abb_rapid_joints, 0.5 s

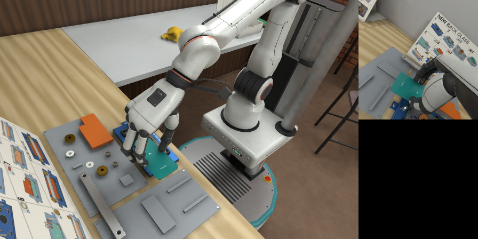R joints -4 -10 120 -11 37 -6, 572 59 102, 1 1 -100, 100 4 1, 47, tips 21 33 177, 33 100 178, 9 103 178, -15 61 79, -32 59 72. Torso joints 323. Base. Camera 837 396 616, -53 -52 -67, -77 63 12
MoveAbsJ [-4.5,-9.7,120.3,-11.1,36.6,-5.7], vmax, fine, tool0;
g_MoveTo 46.5;
Set_thumb [20.7,33.5,176.6];
Set_index [33.4,99.7,177.8];
Set_middle [9.1,102.9,178.2];
Set_ring [-14.7,61.0,79.4];
Set_little [-31.6,59.1,72.1];
Set_torso [323.3];
Set_base [0.0,0.0,0.0];

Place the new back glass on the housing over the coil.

MoveAbsJ [9.6,-15.1,128.4,1.6,34.7,-24.9], vmax, fine, tool0;
g_MoveTo 31.8;
Set_thumb [21.9,37.0,175.6];
Set_index [33.5,98.6,177.9];
Set_middle [9.1,99.4,177.2];
Set_ring [-14.7,60.0,82.1];
Set_little [-30.4,58.2,74.9];
Set_base [0.2,-0.2,0.0];
